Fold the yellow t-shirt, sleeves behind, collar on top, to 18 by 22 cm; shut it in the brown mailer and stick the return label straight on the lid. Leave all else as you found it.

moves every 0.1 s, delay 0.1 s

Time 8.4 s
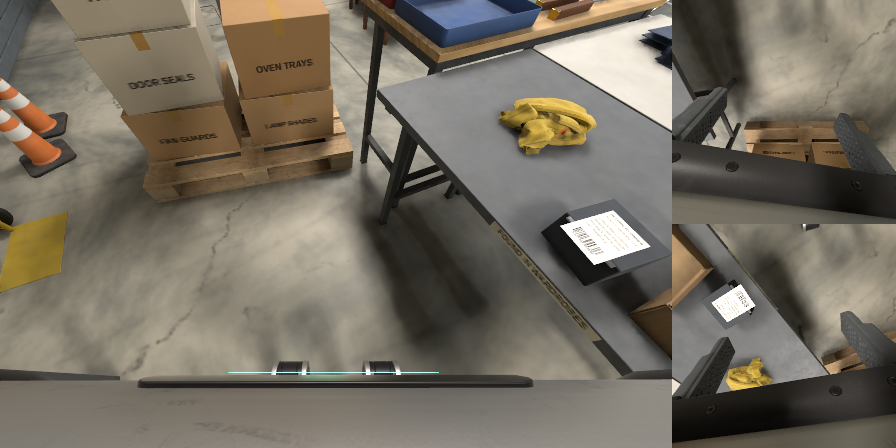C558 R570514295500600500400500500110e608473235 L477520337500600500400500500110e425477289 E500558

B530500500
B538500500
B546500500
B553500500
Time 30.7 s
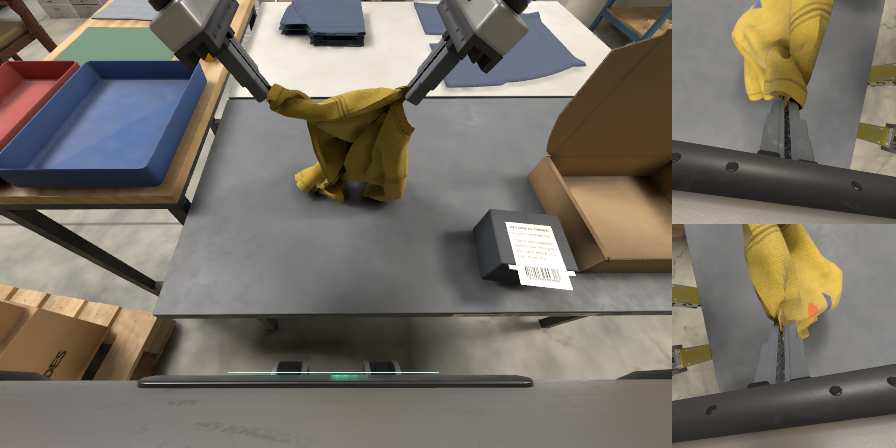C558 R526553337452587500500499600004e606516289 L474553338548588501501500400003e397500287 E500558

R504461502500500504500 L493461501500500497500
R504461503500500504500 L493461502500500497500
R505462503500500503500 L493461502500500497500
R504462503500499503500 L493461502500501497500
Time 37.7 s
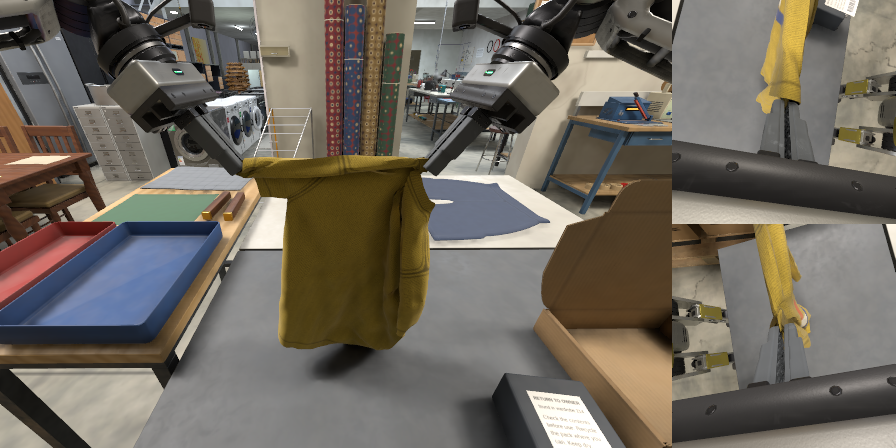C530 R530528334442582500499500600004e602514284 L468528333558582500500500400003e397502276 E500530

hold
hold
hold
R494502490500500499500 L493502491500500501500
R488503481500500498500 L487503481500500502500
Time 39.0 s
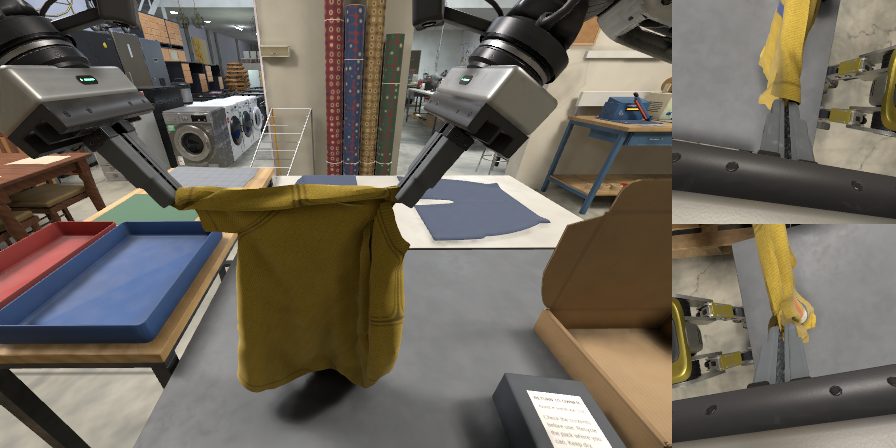C530 R516530313448585500499499600004e603511281 L456530313552586501501500400003e384506262 E500530

R485503476 L485502476499500503500
R485503476500500498500 L485502477500500503500
R485503476499500497500 L485502477
R485504478 L486504479500501502500
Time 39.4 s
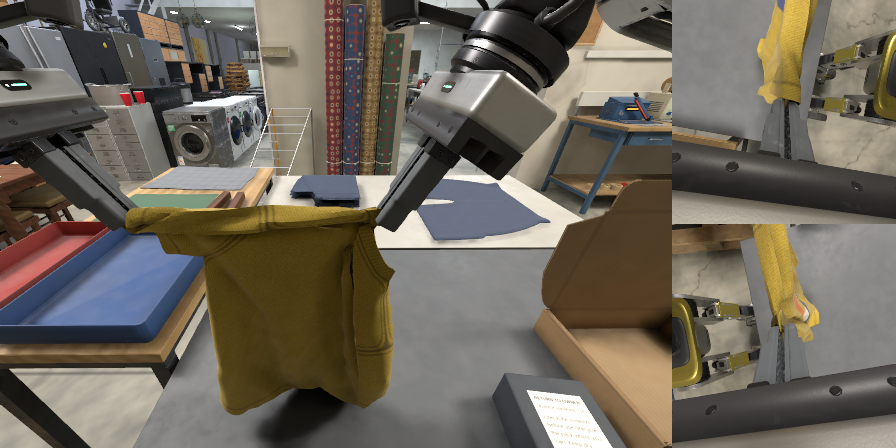C530 R510531303451587500499499600004e601508281 L450531303549587501501500400003e379510254 E500530

R489509489500500499500 L490510490
R496516501 L495516502
R499520508 L498519508499500501500
R499520509e500506503 L498519508
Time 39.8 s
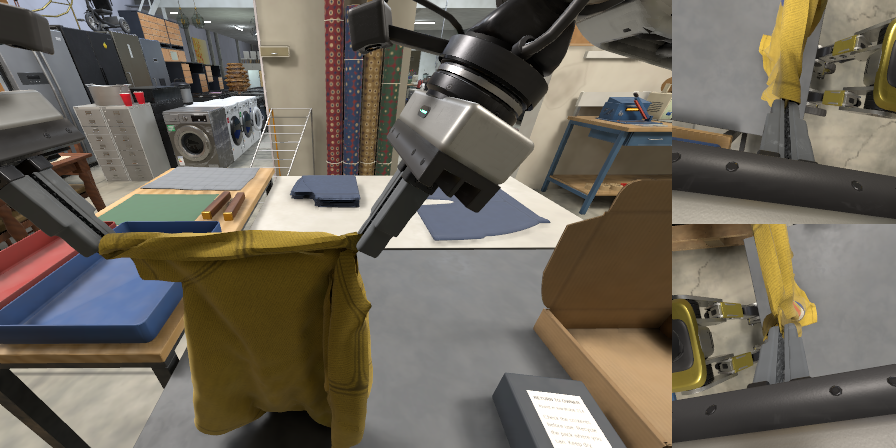C530 R506536300453588500499499600004e599507283 L446536300547588500500500400003e376514250 E500530

R498519508e500505503 L498519508
R498520509e498506504 L498520509501500500500
R498523518502500499500 L498522518503500501500
R498525527505501498500 L497525527505499502500
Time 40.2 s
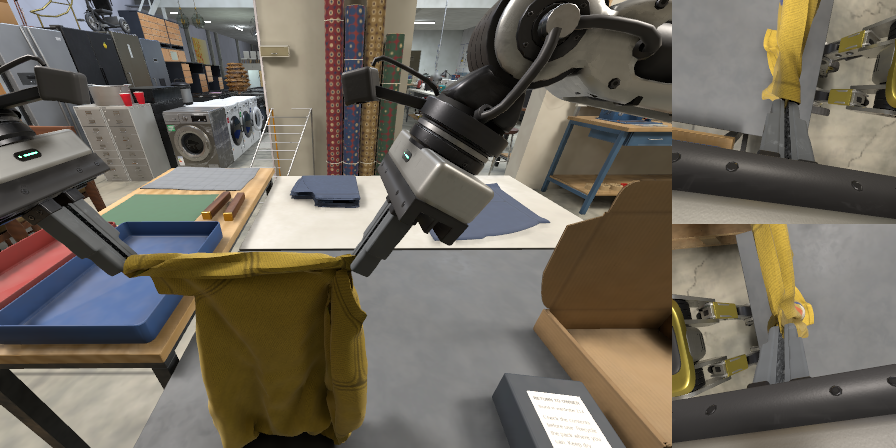C530 R505545304453588500499499600004e599510284 L445544304547588500500500400003e375517251 E500530

R498526531506501497500 L497527531505499503500e504498510
R498526531506501497500 L497527532506499503500e505498512
R498526532506501497500 L497525532506499503500e505499513
R497526532506501497500 L497526532506499503500e506499514
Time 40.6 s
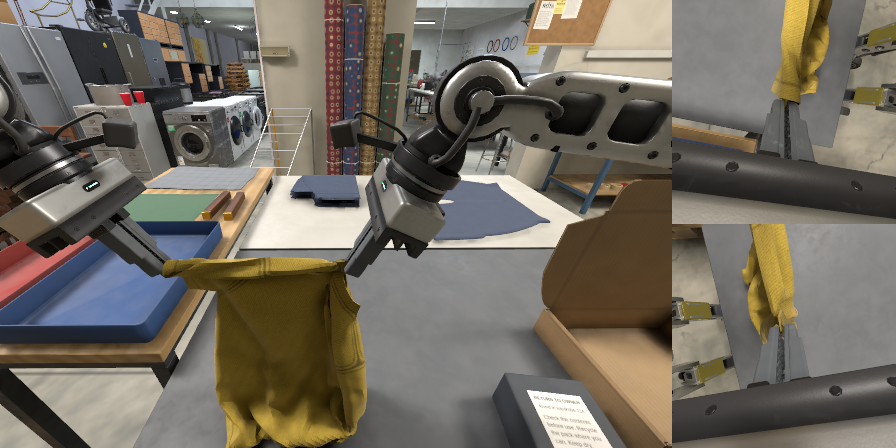C530 R504556317456590508500492600004e596514288 L444556317544590508501508400003e377517255 E500530

R497527532506500498500 L497527532506499503500
R498527532506501498500 L497526532507499502500
R498526532506501497500 L497526532507499502500
R497526532507501497500 L497526532506499503500
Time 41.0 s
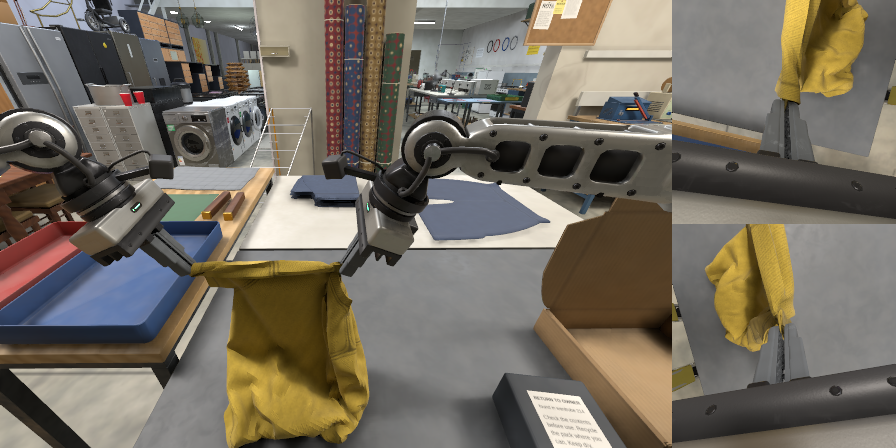C530 R503567331460590515501484599004e592518292 L443567331540590516502516401003e380517262 E500530

R498526533507501497500 L497526533506499503500
R498526533506501498500 L497526533506499503500
R498526532506501498500 L497526532506499503500
R498526531506501497500 L498526531506499502500
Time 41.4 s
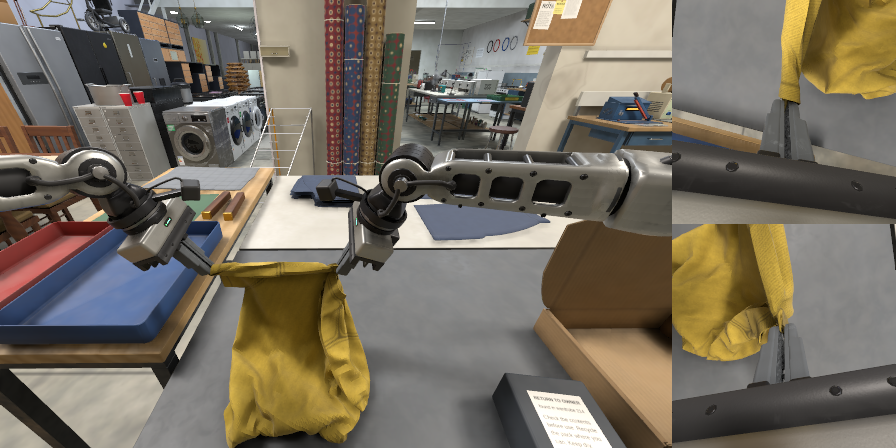C530 R502579344463590523501475597004e586524297 L442579344536590523502524403003e384520270 E500530

R499526527506501497500 L498526527506499502500e510506515
R499527523506501498500 L499527523506499502500e510506514
R500527520505500498500e489511505 L500527521506499502500
R500528520505500498500e488512505 L500528520505499502500
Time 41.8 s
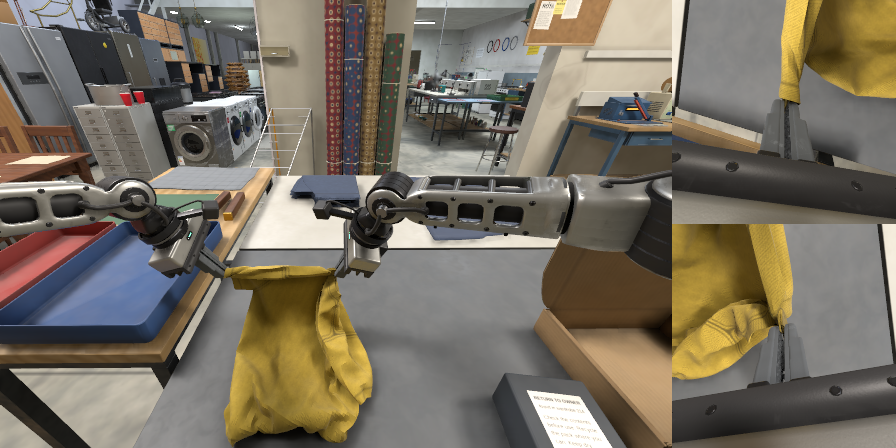C530 R501590355467589531501468595004e580529300 L441590355533589530502532405003e388523277 E500530

R500528520505501498500e487513505 L499527520505499502500
R500528520505501498500 L499528520505499502500
R501527520505501498500 L500528520505499503500
R500528520505501498500 L500527520505499503500
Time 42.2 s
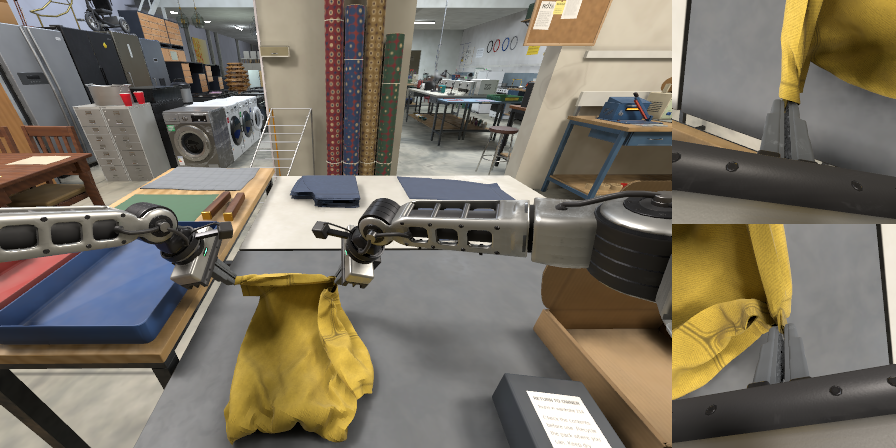C530 R501603364470588536500462592004e575535302 L441603363530588537502538408003e393528283 E500530

R500528520505501498500 L500527519504499502500
R500528520505501498500 L499528519504500502500
R500527520505500498500 L500528519505500502500
R500525518504500498500 L500525518505499502500
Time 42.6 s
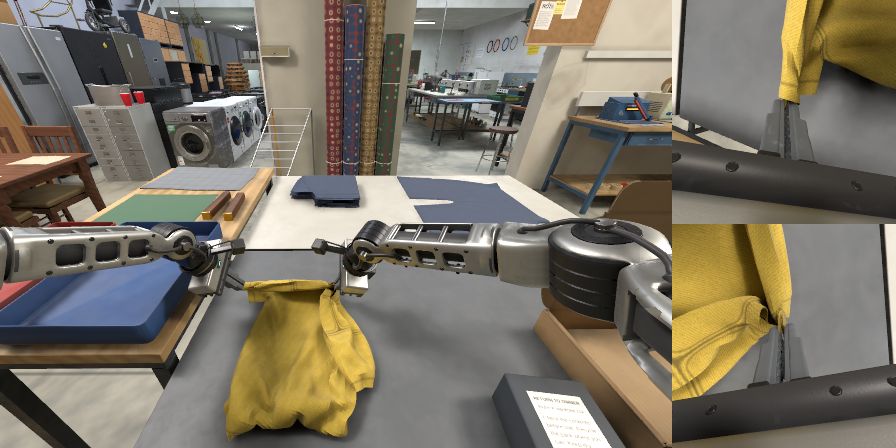C530 R501615372472586542500456590004e568543303 L441615372527587542500543410002e399535289 E500530

R500516511503501499500 L499515512
L499505504
hold
hold
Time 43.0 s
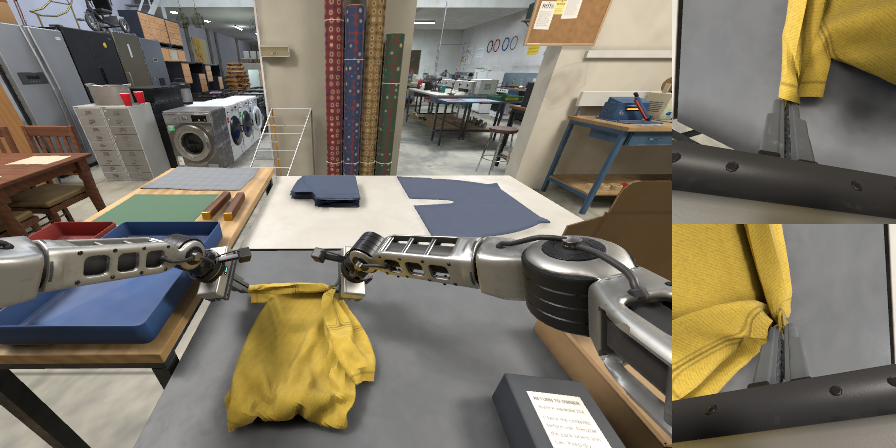C530 R501620376474585545500453588004e563548303 L441621376526585545501546411002e403541291 E500530

R501500501
hold
hold
E500512
